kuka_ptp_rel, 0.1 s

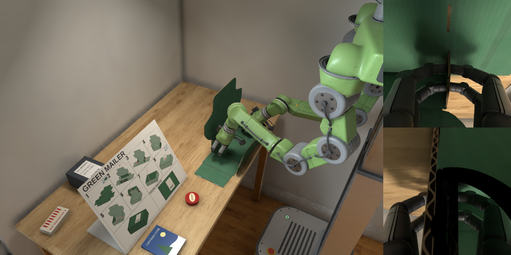R joints -19 -36 34 99 147 69 94, 467 -119 28, 65 0 -76, 0 100 1, 10, tips 18 -12 128, 18 14 128, -18 12 127, -18 -12 127. L joints -14 -20 45 81 141 108 69, 488 118 35, 30 1 -96, -2 100 0, 0, tips 18 9 129, 18 -6 129, -18 -7 129, -18 8 129. Torso joints 716. Base. Camera 6 1088 1042, 42 -65 -63, -84 -54 -1

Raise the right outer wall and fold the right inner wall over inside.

R: PTP_REL {A1 0.02, A2 0.02, A3 0.08, A4 -0.09, A5 0.02, A6 0.03, A7 -0.04}
R: GRIP(6.3)
R: SET_index({index_x 0.0, index_y 1.7, index_z 1.5})
R: SET_middle({middle_x 0.0, middle_y 1.5, middle_z 1.1})
L: PTP_REL {A1 0.02, A2 0.08, A3 -0.02, A4 -0.07, A5 0.01, A6 0.02, A7 -0.03}
